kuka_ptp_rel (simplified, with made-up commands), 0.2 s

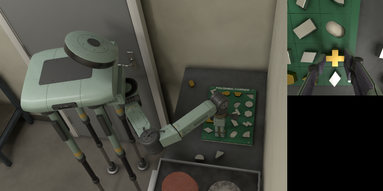R joints 75 102 -81 103 -76 96 45, 680 -181 42, 0 0 -100, -26 -96 0, 41. Torso joints 600. Base. Camera 557 -1157 1578, -14 63 -76, 98 -2 -19

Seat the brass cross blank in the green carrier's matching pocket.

PTP_REL {A1 0.03, A2 -0.25, A3 -0.33, A4 0.27, A5 -0.30, A6 -0.31, A7 0.13}
GRIP(35.8)
